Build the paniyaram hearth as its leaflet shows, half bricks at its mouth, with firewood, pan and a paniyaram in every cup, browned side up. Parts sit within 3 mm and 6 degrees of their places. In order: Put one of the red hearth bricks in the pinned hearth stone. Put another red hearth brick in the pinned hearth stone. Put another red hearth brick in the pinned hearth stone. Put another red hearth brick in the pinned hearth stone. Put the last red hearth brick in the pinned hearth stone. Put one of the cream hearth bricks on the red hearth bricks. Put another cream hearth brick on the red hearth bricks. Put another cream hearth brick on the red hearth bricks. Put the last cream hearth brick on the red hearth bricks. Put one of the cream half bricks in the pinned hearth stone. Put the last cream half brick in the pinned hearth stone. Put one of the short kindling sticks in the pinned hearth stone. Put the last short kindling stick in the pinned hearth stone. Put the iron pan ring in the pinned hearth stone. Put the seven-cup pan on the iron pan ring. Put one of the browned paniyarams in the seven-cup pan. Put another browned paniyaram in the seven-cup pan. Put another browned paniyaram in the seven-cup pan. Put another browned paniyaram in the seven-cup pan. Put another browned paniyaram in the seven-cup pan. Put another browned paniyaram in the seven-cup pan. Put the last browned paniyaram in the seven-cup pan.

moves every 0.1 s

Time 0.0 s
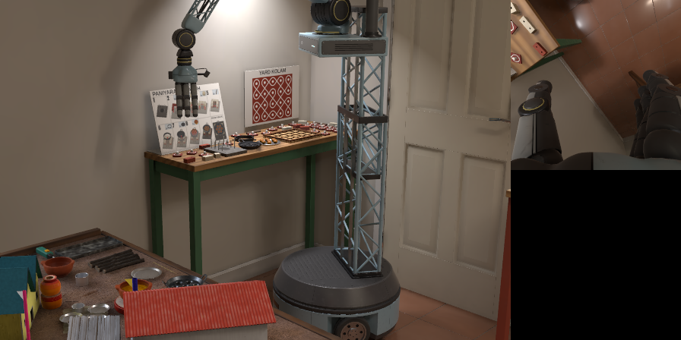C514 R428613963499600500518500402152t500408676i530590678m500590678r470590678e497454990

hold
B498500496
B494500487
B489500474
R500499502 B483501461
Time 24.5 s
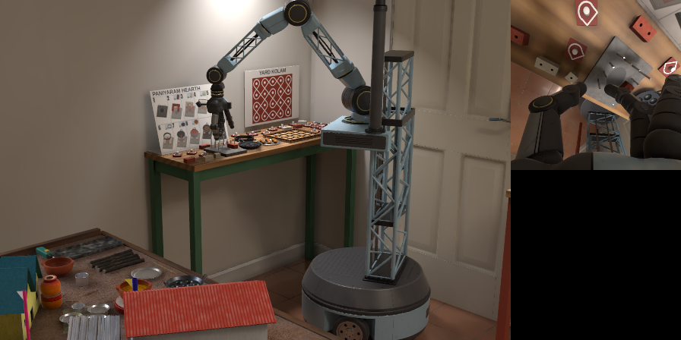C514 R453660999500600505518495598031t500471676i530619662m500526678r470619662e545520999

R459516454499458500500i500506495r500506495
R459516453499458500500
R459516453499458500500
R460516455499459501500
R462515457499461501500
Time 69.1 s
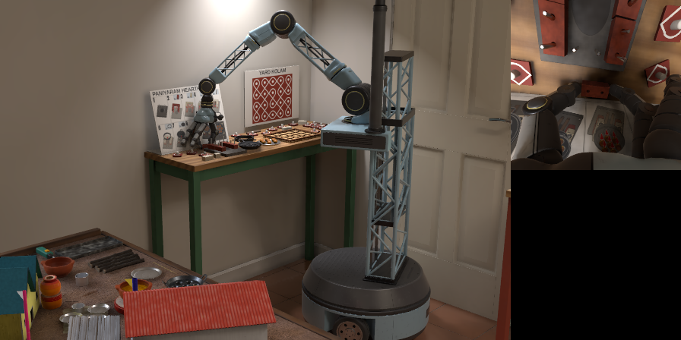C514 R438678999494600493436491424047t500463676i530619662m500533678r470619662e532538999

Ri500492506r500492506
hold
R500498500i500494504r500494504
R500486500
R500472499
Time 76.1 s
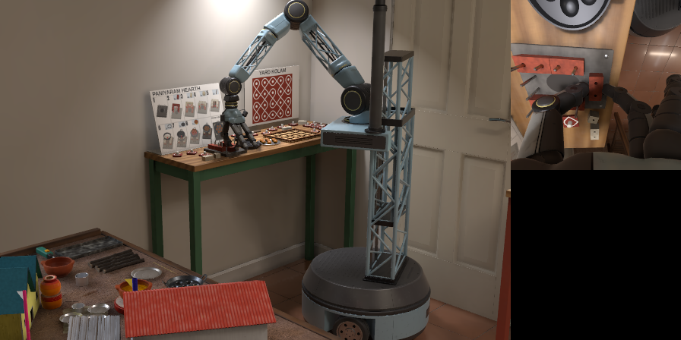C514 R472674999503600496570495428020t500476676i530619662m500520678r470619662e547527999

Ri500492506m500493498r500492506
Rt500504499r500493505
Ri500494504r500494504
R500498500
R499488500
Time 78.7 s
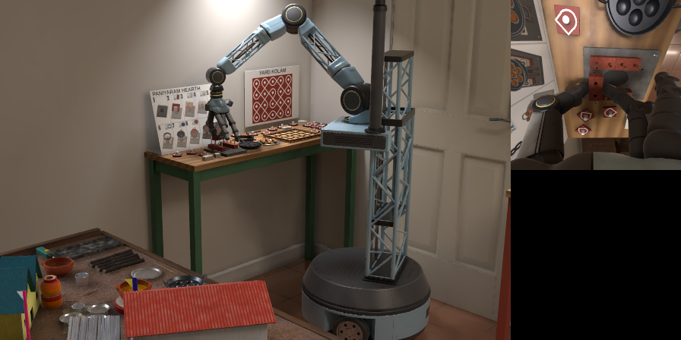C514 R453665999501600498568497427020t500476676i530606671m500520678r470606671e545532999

R500501500
hold
hold
hold
hold
hold
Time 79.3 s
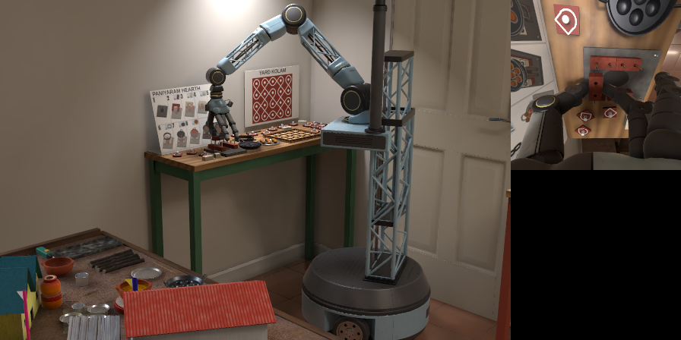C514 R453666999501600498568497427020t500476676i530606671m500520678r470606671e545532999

R500509500
R500518500500500499500
R500521500
R500517500
R501509500
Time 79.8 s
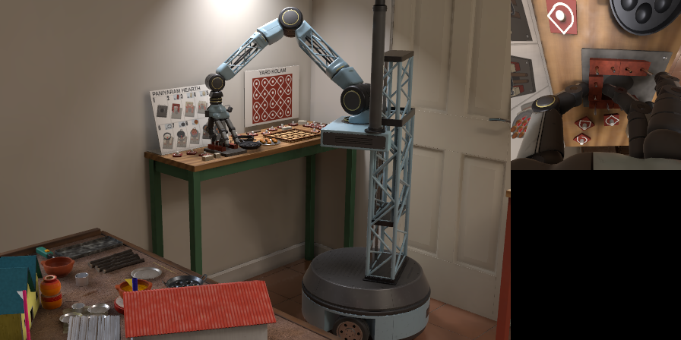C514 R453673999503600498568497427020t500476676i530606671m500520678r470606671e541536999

R500503500
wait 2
Rt500502499m500497499
Rt500499500m500499500
Rm500501500
Rt500499500
Rt500499500m500501500
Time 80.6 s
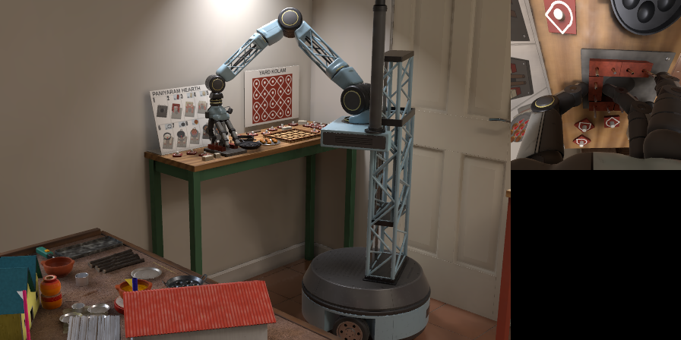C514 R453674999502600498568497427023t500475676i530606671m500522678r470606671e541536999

Rm500501500
Rt500496500m500504500
Rt500497500
Ri500506496r500506496
Ri500512492r500512492
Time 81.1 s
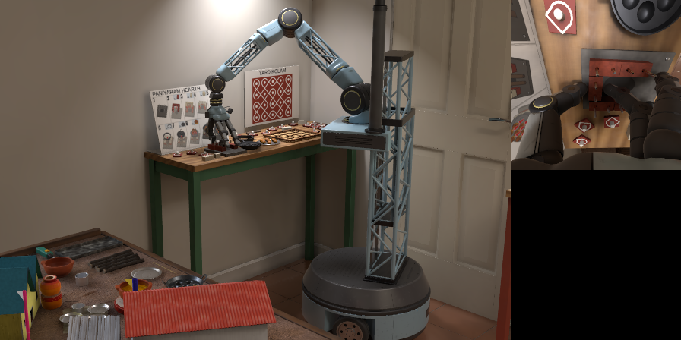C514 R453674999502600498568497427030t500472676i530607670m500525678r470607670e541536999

Ri500514490r500514490
Ri500512491r500512491
R500493500i500507494r500507494
R501480501
R509473508i500503497r500503497
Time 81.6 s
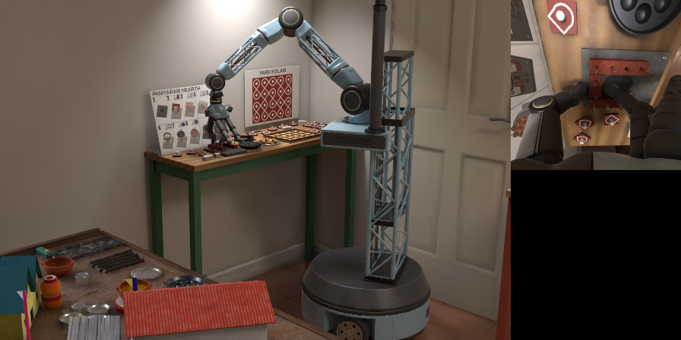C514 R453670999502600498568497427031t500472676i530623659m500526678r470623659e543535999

R522476521
R533486535500501500500
R538495543500503500500
R539501547500503499500
R538503549500503499500
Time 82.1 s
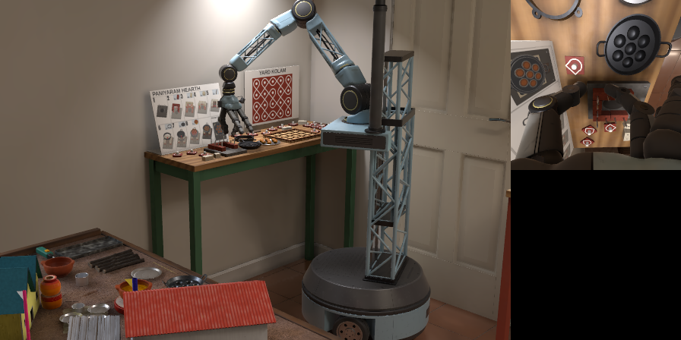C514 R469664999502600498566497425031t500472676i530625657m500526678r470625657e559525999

R537503550500503499500
R537503549499503499500
R537504549499503499500e531498519
R536504550500503500500e530498518
R536503550500503500500e529498515
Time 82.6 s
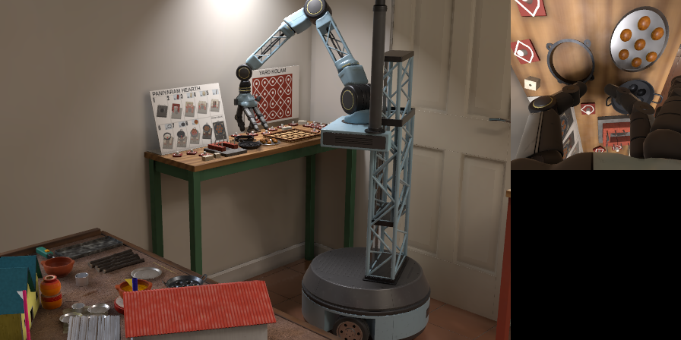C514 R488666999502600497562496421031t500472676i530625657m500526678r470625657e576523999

R536503549500504500500e527499513
R537504550500504499500e527501513
R537504550500503499500e526502514
R536504550500503499500e525503514
R536503550500504500500e525504514
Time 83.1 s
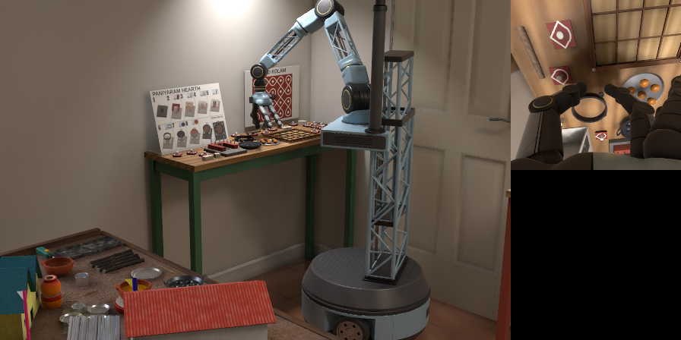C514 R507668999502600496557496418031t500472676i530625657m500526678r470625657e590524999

R536504550501504500500e525505514
R537504549501504500500e524506514
R536504549500503499500e522508514
R536503550500503499500
R536504549500504500500
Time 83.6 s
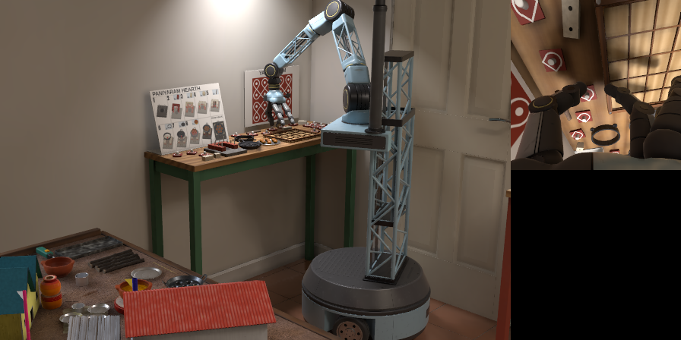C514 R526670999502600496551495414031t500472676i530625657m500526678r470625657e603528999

R535504548500504500500
R530503542501503500500
R523502531501502500500
R514501519
R506500508
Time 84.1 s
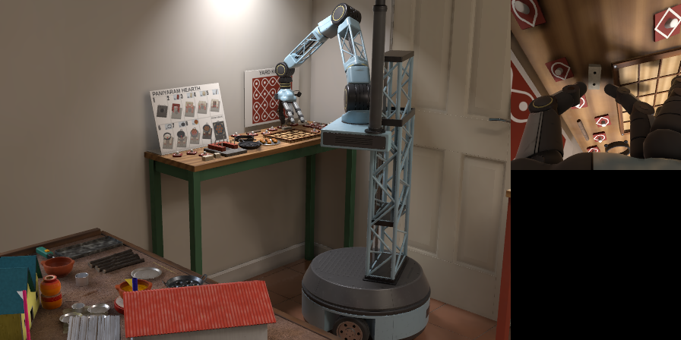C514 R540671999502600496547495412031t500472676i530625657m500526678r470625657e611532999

hold
hold
hold
hold
R500508499
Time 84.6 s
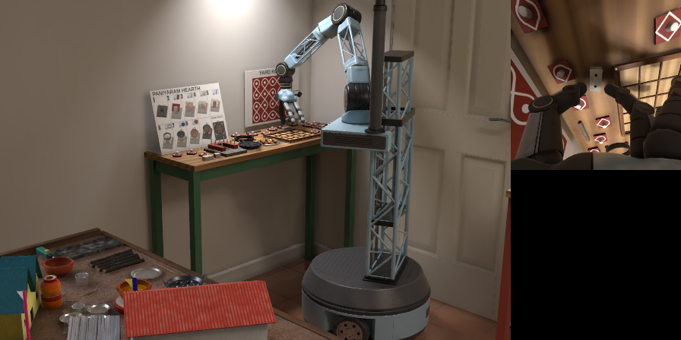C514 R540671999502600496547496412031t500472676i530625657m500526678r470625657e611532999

R500515499
R500518499
R500515499t500502500m500498500
R500509499t500505500m500494500
hold
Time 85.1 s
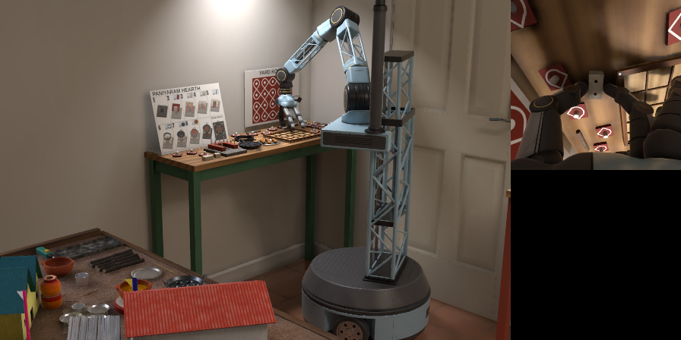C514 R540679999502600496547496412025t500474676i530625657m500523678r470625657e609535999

Rt500505500m500494500
R500500500t500505500m500494500
Rt500503499i500499501m500496498r500499501
Rt500504498i500493506m500493497r500493506
hold
Rt500505498i500493506m500492497r500492506
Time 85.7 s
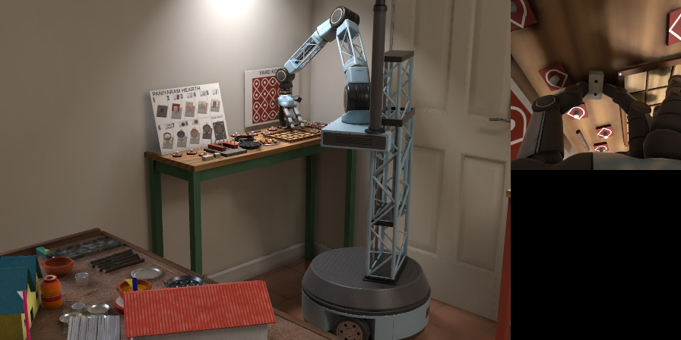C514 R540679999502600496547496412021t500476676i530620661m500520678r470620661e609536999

Ri500492506m500492498r500492506
Ri500492506r500492506
Ri500493505r500492505
R500498499i500494504r500493504
R498489497
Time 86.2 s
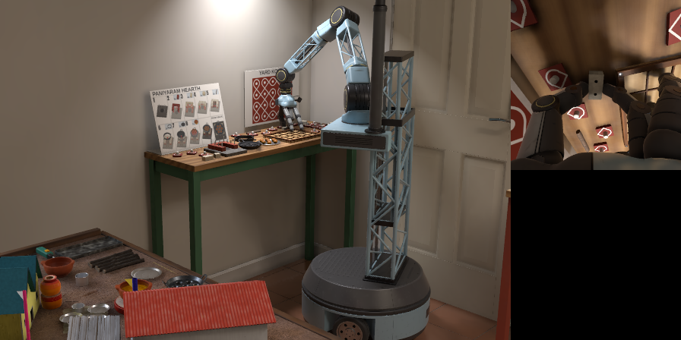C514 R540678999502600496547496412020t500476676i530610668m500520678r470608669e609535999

R494480492r500497502
R482481476500498500500i500497501
R470488460500497500500
R462492451500496499500
R461491448500496499500
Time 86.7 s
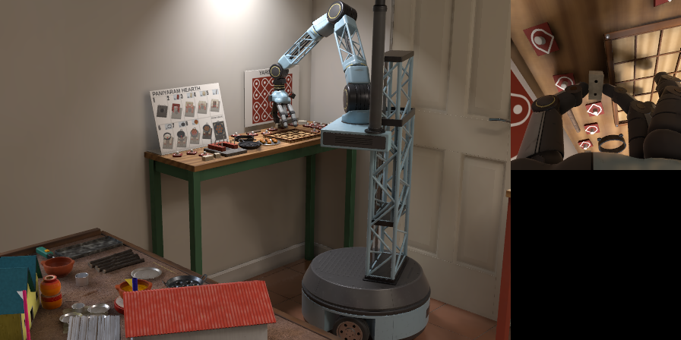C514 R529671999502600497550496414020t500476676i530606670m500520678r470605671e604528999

R460491447499496500500
R460492447499497500500
R460492447500497500500
R460492447500496500500
R460492447499496500500
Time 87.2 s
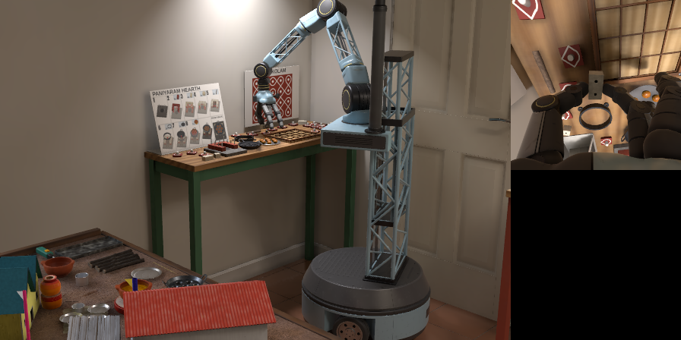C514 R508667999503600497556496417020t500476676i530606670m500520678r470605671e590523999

R460492448499496500500
R460492447499496501500e476499488
R461492447500496501500e475500488
R461492447500496500500
R460492447500496500500
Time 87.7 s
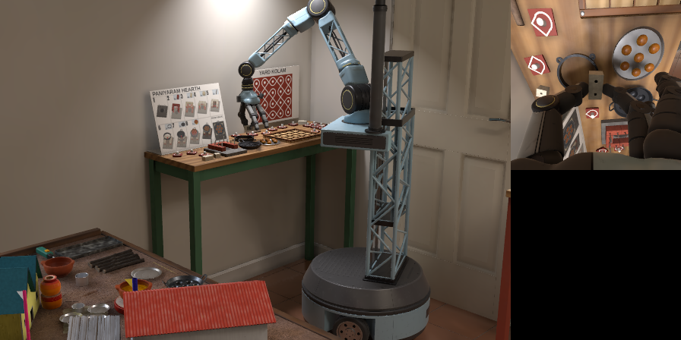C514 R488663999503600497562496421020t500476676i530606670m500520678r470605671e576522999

R460492447499497500500
R461492448499497500500
R460492448499496501500
R460492447500496501500
R462493450500497501500
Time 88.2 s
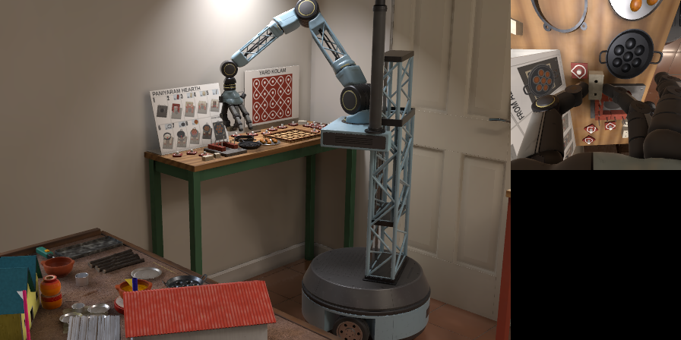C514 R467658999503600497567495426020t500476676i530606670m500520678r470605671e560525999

R466496455500497500500
R477506470
R489514485
R497511496500499501500
R500504499
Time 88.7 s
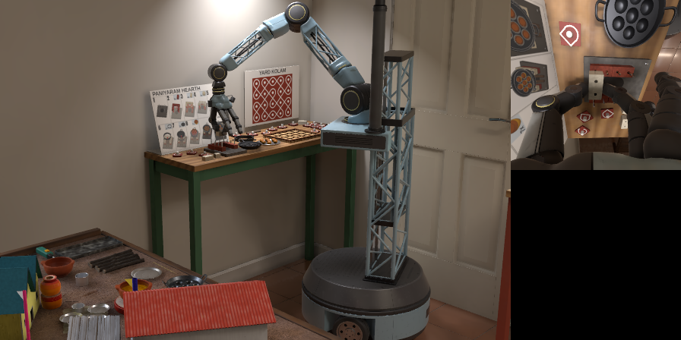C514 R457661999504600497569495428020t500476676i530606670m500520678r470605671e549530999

hold
hold
hold
hold
hold
R501500500499501500500
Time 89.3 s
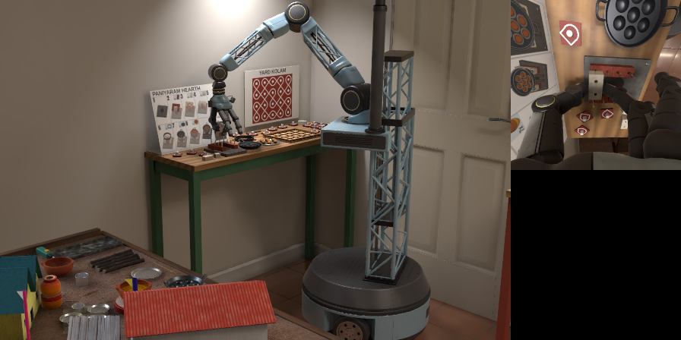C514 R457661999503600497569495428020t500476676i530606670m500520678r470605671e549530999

R501500500499501499500
R500501501
R500502500
R500504500
R500504500
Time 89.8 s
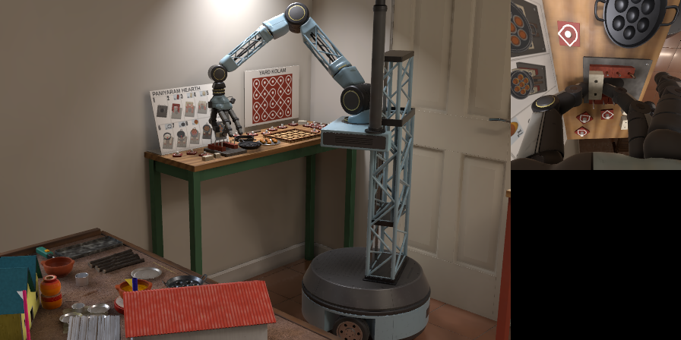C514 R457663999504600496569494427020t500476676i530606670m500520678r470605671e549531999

hold
hold
hold
hold
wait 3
R500504500500500499500
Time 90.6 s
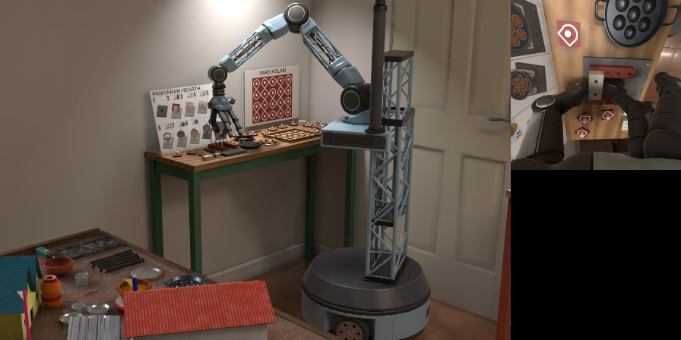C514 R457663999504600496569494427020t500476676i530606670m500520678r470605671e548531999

R500508499
R500510499
R500509500
R500509500
R500510500
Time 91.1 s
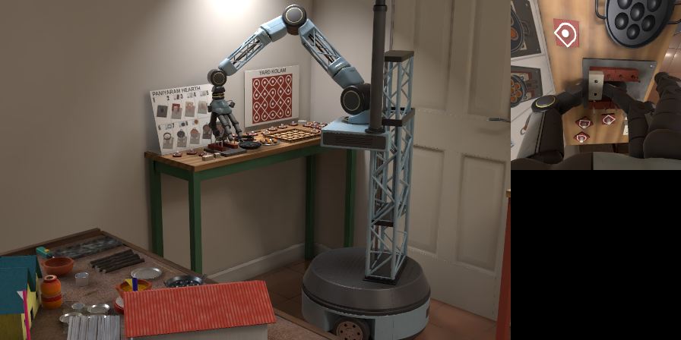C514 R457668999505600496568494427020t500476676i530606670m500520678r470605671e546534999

R500507500
hold
hold
Rt500504499i500500501m500494498
Rt500501500i500500501m500498500
Rt500499500i500499500m500501500
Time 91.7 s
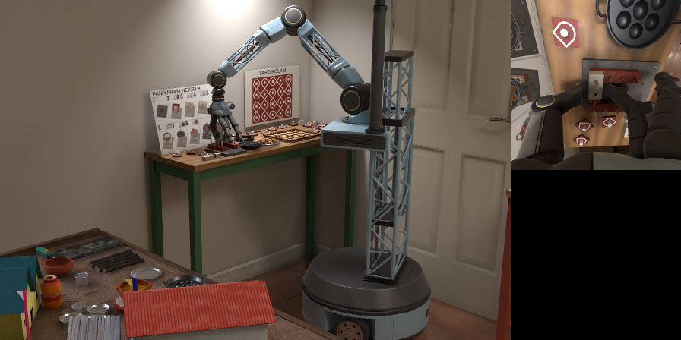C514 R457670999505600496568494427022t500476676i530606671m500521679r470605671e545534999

Ri500499500
Rt500499500m500501500
Rt500499500m500501500
Rt500497500m500503500
Rt500495500m500504500
Rt500496500i500503498r500502499
Rt500498500i500511493m500503500r500511493
Rt500501500i500515490r500514490
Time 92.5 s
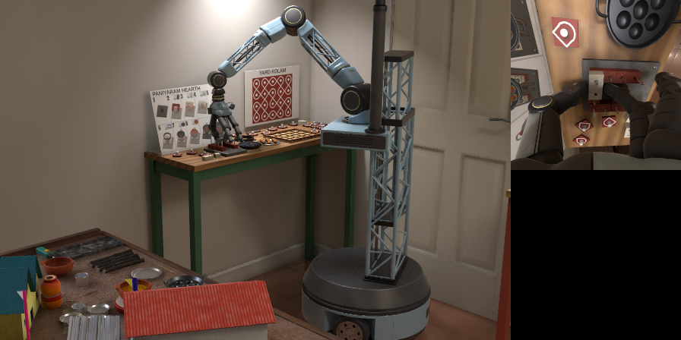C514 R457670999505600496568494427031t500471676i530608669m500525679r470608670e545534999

Rt500501500i500514490m500501499r500514490
Ri500509493r500510492
Ri500505495r500506495
R500497500i500503497r500503497
R500485500i500502498r500502498
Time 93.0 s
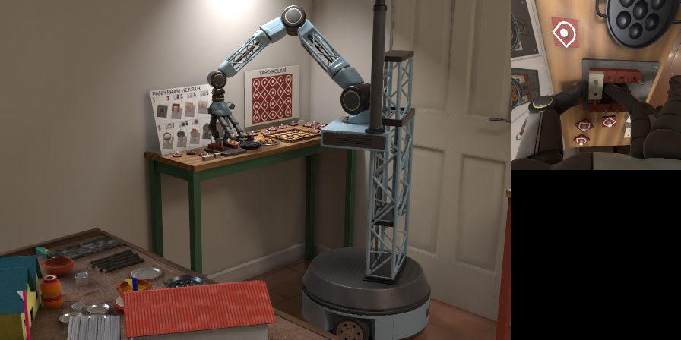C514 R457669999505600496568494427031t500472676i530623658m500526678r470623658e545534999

R500472497i500502499
R497468482500499500500
R492476465
R487493449500498500500
R485507440500498500500
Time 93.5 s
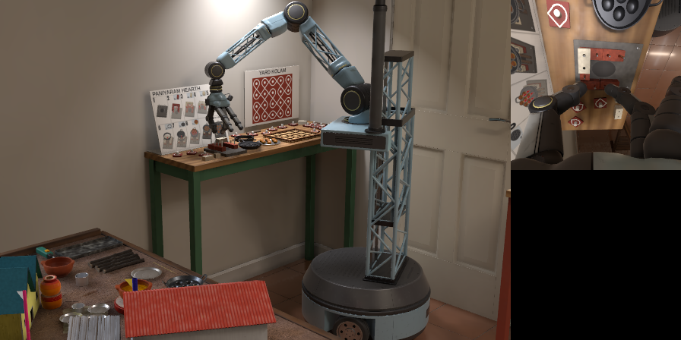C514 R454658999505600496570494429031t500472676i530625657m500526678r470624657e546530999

R485516437500497500500
R485517437500497501500e470515475
R485517438500498502500e471516474
R486516442500498502500
R491517456500498501500
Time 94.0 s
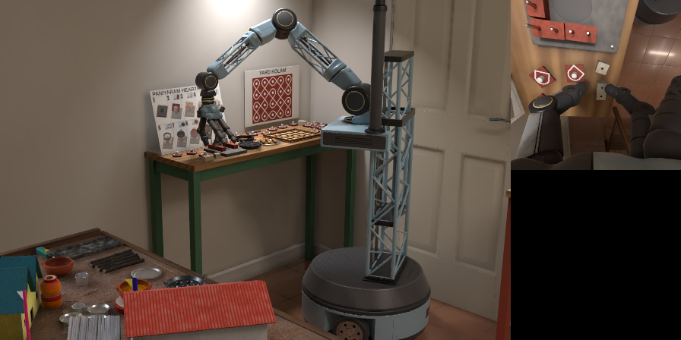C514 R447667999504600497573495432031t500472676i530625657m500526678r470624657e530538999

R494516474
R498511490
hold
hold
hold
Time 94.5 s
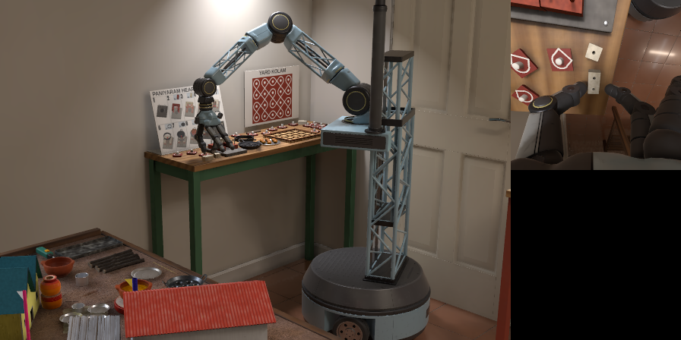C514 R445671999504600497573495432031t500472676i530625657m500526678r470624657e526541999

hold
R500507502
R501514503500501500500
R501518503
R501515501t500502500m500499500
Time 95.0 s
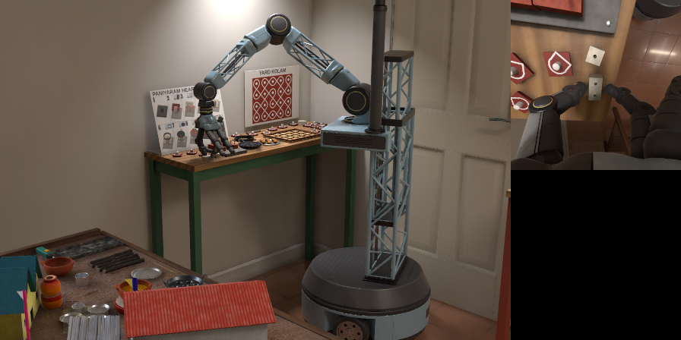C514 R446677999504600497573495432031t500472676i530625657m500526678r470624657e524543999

R500509500t500505500m500495500
Rt500505500
Rt500505500m500495500
Rt500505500m500495500
Rt500501500m500499500
Rt500503499i500499501m500495499r500498502
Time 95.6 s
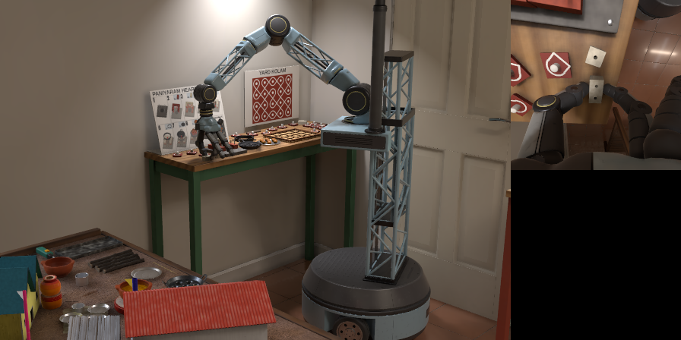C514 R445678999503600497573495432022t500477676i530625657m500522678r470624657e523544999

Rt500504498i500495504m500494497r500493506
Rt500505498i500493506m500493497
Ri500492506m500493498r500492506
Ri500492506r500492506
Ri500492506r500492506
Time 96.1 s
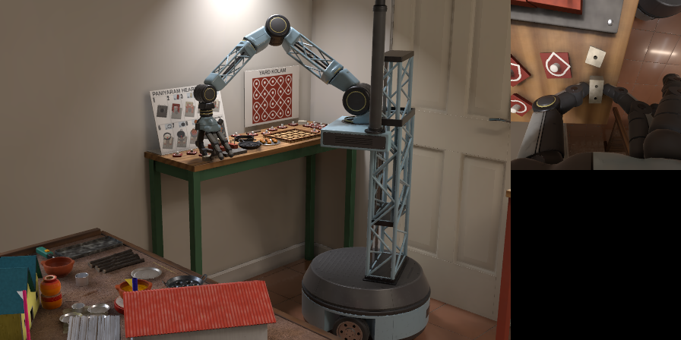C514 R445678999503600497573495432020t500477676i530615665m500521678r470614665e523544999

Ri500492505r500492505
hold
R500498500i500496503r500496503
R500490502i500497502r500497502
R501480506
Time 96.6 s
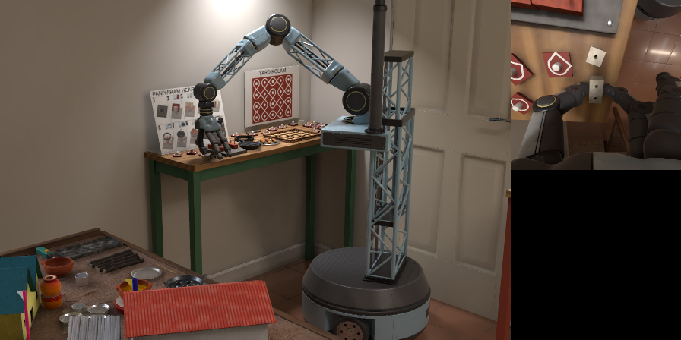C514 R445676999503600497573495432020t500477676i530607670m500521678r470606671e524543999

R503477521500501500500
R504479537
R505481550500502500500
R505480554500502500500
R506480555500502499500
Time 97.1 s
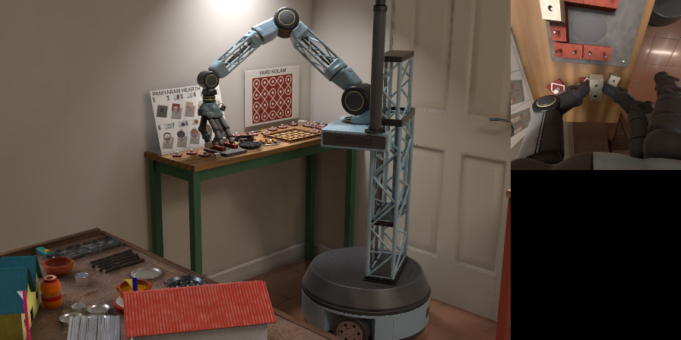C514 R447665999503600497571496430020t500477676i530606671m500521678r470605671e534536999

R506480555500502499500
R505483552500502500500
R505487545
R503500529
R501510514501501499500
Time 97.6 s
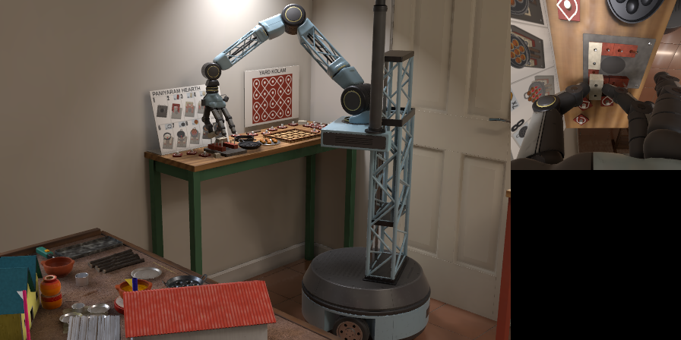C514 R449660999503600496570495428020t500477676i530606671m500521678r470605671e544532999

R500510504
R500504500
hold
R500500500
hold
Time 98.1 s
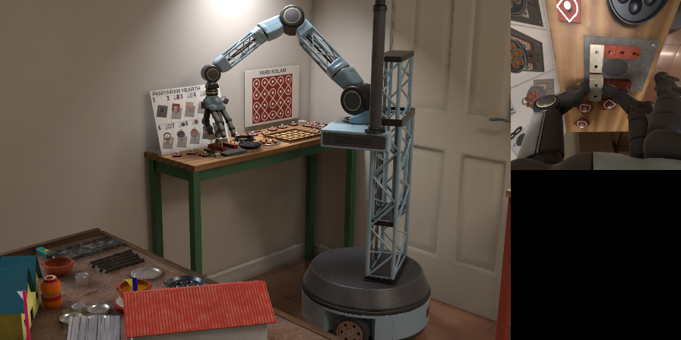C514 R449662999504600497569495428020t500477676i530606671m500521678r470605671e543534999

hold
hold
R500497501496500502500
R501495502493500504500
R502495503495500503500
